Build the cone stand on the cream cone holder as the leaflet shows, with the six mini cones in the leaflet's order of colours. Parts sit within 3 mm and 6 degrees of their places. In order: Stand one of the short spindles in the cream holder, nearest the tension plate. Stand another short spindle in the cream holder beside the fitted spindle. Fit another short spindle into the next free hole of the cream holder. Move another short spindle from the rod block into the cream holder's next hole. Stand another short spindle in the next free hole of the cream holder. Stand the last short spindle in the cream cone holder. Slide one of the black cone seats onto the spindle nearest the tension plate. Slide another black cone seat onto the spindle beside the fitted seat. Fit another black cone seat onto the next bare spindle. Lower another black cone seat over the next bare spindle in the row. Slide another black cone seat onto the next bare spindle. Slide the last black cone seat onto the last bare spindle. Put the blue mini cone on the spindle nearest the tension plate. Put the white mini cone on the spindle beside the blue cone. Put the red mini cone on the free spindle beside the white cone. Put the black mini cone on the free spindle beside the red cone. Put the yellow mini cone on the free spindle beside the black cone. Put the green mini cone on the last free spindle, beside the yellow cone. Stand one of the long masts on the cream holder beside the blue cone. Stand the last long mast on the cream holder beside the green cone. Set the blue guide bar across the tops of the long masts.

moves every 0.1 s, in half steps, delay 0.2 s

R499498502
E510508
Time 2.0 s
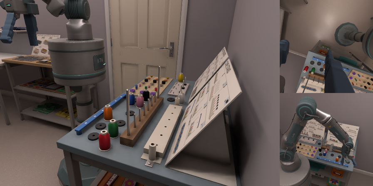C521 R392517422499600500528500596090e397386490

E534529
E568556
E599582
E617597
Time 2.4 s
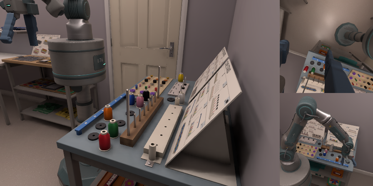C521 R392517422499600500528500596090e397387490

E617597
E600583
E567556
hold
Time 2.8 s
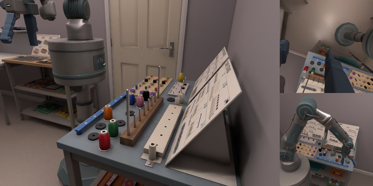C521 R392517422499600500528500596090e397387490

hold
hold
hold
hold
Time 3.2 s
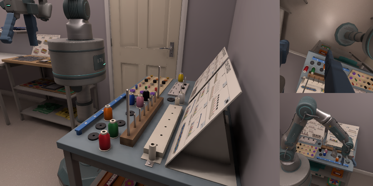C521 R392517422499600500528500596090e397387490

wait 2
B500495500
B502483500
B503469500
B504457500
